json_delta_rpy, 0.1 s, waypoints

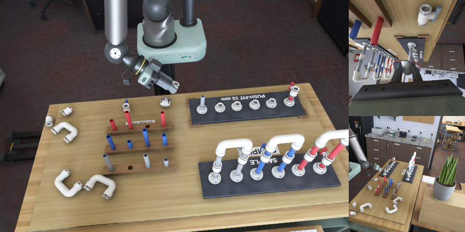R 455 37 150, 27 79 -56, -96 18 -21, 23. Base. Camera 1077 13 803, -60 2 -80, 8 100 -4

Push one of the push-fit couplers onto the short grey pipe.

{"arm": {"position": {"x": 9.3, "y": 59.7, "z": 2.9}, "rotation": {"roll": 13.1, "pitch": 4.3, "yaw": -1.2}, "grip": 0.00}, "base": {"forward": 0.0, "left": 0.2, "turn_left": 0.0}}
